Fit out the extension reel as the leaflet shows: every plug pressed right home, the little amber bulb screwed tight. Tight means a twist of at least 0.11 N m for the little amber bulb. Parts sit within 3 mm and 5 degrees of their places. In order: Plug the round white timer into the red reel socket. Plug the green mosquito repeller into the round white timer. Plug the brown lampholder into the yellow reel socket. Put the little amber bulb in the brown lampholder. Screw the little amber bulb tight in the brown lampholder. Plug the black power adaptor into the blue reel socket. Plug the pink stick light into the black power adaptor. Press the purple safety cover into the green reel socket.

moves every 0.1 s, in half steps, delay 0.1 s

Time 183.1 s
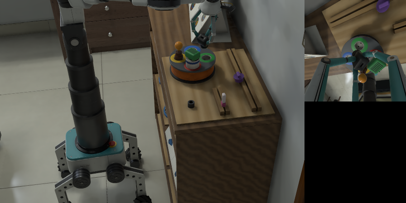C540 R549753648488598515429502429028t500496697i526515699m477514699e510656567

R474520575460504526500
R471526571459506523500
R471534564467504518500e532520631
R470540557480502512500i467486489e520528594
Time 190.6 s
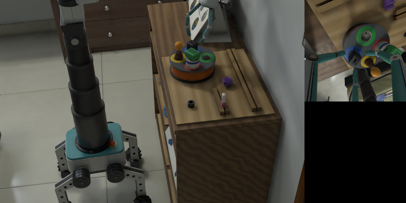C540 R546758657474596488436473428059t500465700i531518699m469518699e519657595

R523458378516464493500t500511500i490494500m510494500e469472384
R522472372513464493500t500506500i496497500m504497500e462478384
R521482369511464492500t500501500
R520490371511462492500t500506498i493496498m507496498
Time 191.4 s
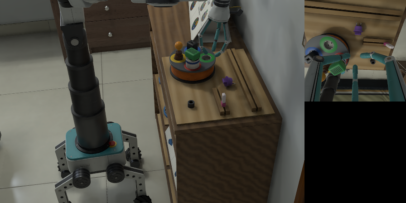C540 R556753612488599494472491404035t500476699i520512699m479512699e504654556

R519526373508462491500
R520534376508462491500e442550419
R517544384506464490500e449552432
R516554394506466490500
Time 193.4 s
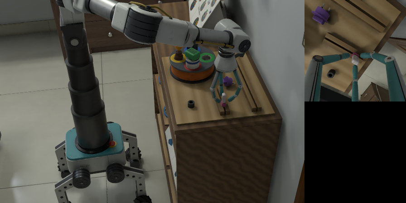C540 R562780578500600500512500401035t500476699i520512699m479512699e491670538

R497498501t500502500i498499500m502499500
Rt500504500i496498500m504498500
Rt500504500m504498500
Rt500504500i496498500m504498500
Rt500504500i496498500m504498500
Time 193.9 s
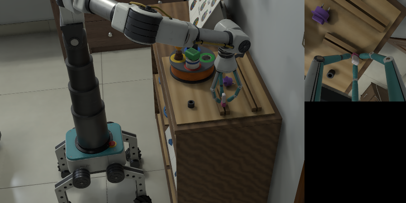C540 R562780578500600500512500401027t500480699i517510699m483510699e491670538

Rt500504500m504498500
Rt500504500i497498500m504498500
Rt500504500i497498500m504498500
Rt500504500i497498500m504498500
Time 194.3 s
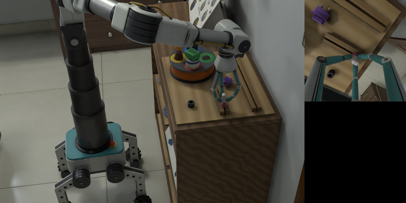C540 R562780578500600500512500401017t500485699i513508699m488507699e491670538

Rt500499500i501500500m504497500
Rt500503499i495497498m504497498
Rt500507497i490495496m508495496
Rt500505499i493497498m504498498
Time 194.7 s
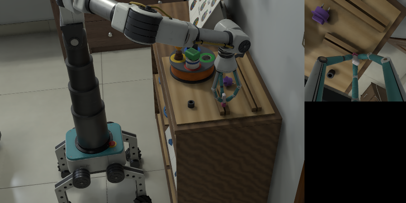C540 R562780578500600500512500401014t500486699i512507699m490506699e491670538

Rt500504499
Rm505498498
hold
Ri494496498m506498498
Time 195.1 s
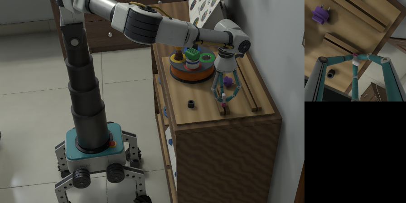C540 R562780578500600500512500401013t500487699i512507699m489506699e491670538

hold
hold
R498494503t500504499i493496498m506497498
R498492503
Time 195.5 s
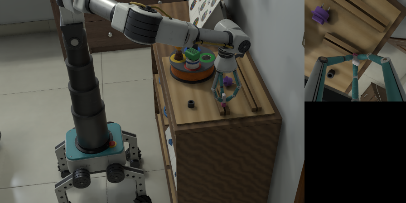C540 R562780578500600500512500401013t500487699i512507699m490506699e491670538

R498488503
R497486501t500505498i493496497
R497486501m507497498
R497486501i492496497
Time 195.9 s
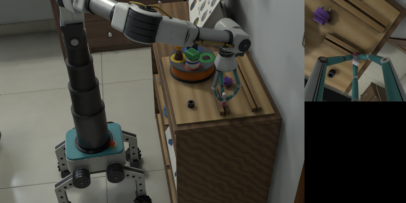C540 R562778578500600500512500401013t500487699i512507699m489506699e490670538

R496488503
R496486503
R496486503m508496497
R496486503i492495497
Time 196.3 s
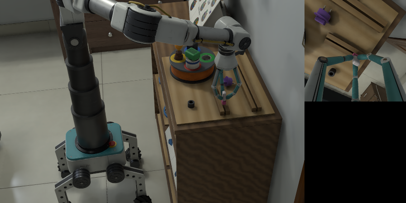C540 R562777578500600500512500401013t500487699i512507699m489506699e490669538

hold
R499492502
hold
hold
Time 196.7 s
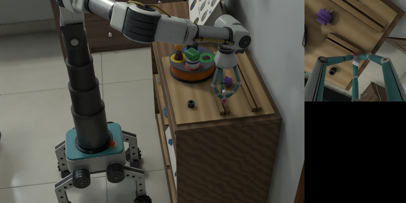C540 R562775578500600500511500401013t500487699i512506699m490506699e490669537

R496496503
hold
R495492504500498500500t500507498i489495496m510495496
R495468513500494500500t500513495i481490492m518491492
R490440529498488499500t500517494i476487489m523488490e499474502
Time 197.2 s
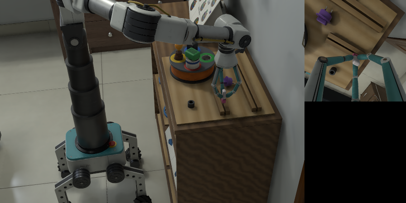C540 R562774579500600500513500401012t500488698i511507699m490506699e489668537

R481418558498482499500m523488490e502462505
R472412586498476499500i476487489
R465416607500474500500
R462426616499472502500t500514495
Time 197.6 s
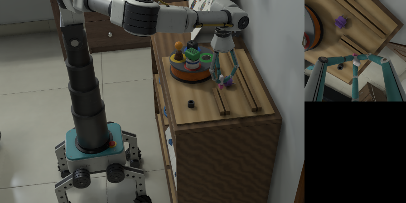C540 R558760591501600499525499403010t500489698i511506699m491506699e490662539

R461438623499472502500
R461446627499472502500
R459452630500472500500e539470549
R458460632500472500500e543470559
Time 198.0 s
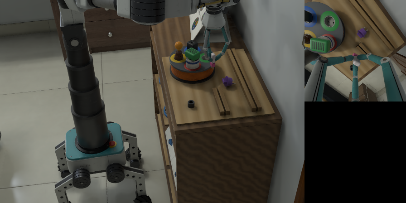C540 R552750613501600498541498409010t500489698i511506699m491506699e497657547

R457466634500472500500e544472564
R458474635500472500500e547480572
R458484635500472500500e549488580
R458494635500474500500e548490587
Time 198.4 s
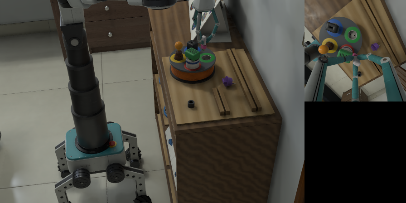C540 R544746639501600498558498418010t500489698i511506699m491506699e505652560

R458506632500474500500
R459520622500474500500i475488489m523489490
R467536596500478500500
R477546570501482498500
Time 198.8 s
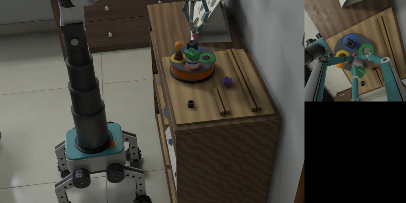C540 R538749657502600498568497427010t500489698i511507699m491506699e513652577

R486536538
R493518517503494499500
hold
hold
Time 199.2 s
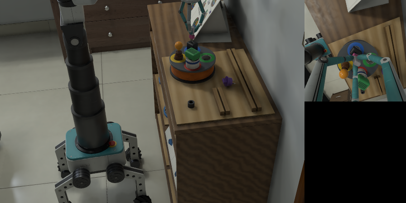C540 R537754662502600499572498430010t500489698i511507699m491506699e515655580

R497498501500500500500
hold
R499500502498502499500
R499504502497506496500
R499508502497508494500
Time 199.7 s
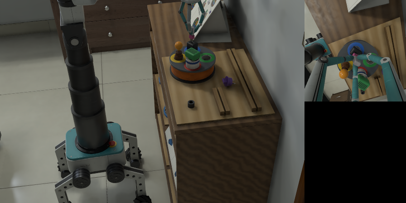C540 R537754662502600498571497430010t500489698i511507699m491506699e515655581

R499510502498508495500i474488488m524490489
R499510502
R497510501
R497510501
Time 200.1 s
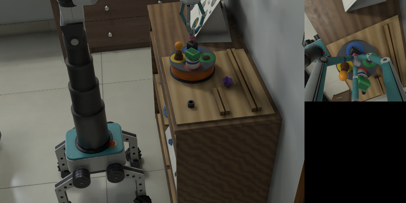C540 R538756661505600497568495427010t500490698i511507699m491506698e516655581

R498510503
R498508503498500499500
hold
R497496501500500500500
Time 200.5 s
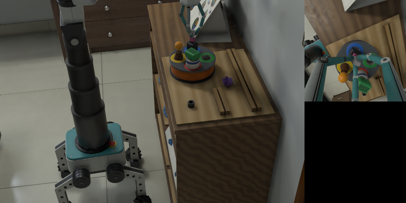C540 R538758662505600497568495427010t500490698i511507699m491506698e516656582

hold
hold
hold
hold
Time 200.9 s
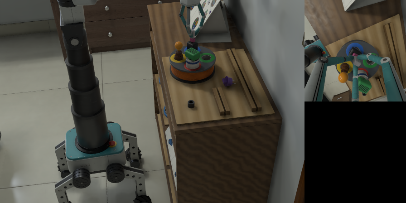C540 R537757661505600497568495427010t500490698i511507699m491506698e516656582

hold
R499498502
R499502502498500499500
R497506501t501513496i473489488
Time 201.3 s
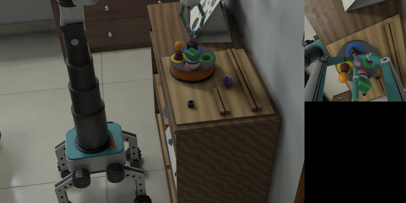C540 R538758662505600497568495427010t500490698i511507699m491506698e516656582

R497510501
R497514501
R497518501
R497520501
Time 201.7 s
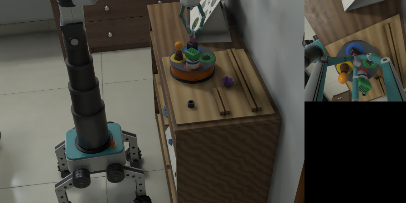C540 R538758662505600497568494427010t500490698i510507698m491506698e516656582

R498522499
R498522499
R498524499
R499498502500500500500t501512496i475489489m524491490
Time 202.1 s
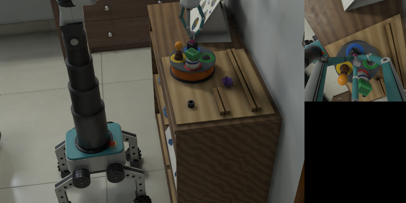C540 R538760662505600497568494427010t500490698i510507698m490506698e516657582

Rt500515494i478486490m522487490
hold
R497500501
hold
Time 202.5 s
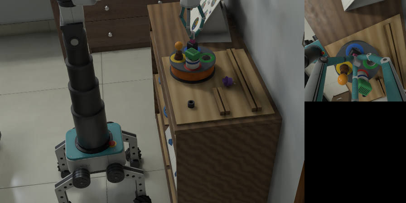C540 R538759662505600497568494427010t500490698i510506698m490505698e516657582

hold
R497500501t500512496i483491493m517491493
Rt500504499i494497498m506497498
Rt500499500i501500500m499500500
Rt500499500i501500500m499501500
Rt500498500i501501500m499501500
R497500501t500498500i501501500m499501500
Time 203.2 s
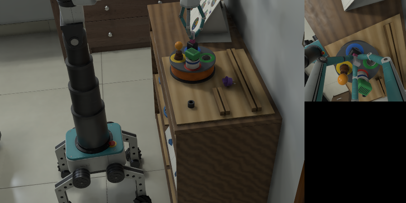C540 R538760662505600497568494427015t500487698i513507699m488506698e516657582

Rt500494500i504503500m495503500
Rt500494501i505503501m495504501
Rt500495501m495503501
Rt500497501
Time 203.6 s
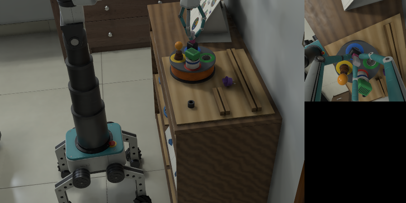C540 R538760661505600497568494427027t500480699i518510700m483510699e516657582

hold
hold
R496464503t500494500i505503500m495503500
R497432498t500491500i508504500m492505500
R510412474t500493500
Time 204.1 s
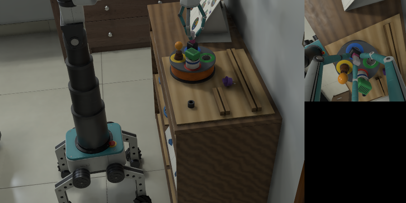C540 R538755661505600497568494427039t500474699i522513700m478513699e515655581

R524420445500502500500m497502500
R534450423499514497500i501501500
R537484418501528494500e469490432
R534510423500538491500e473500441
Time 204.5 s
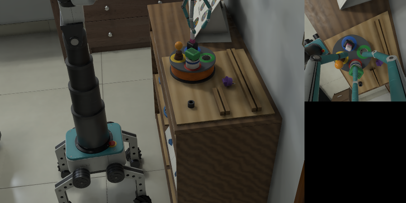C540 R543745650507600497563494422046t500471699i525515700m475515699e511651571

R531522428501544489500
R527532435501546489500
R526538437504548489500
R525542439505546487500
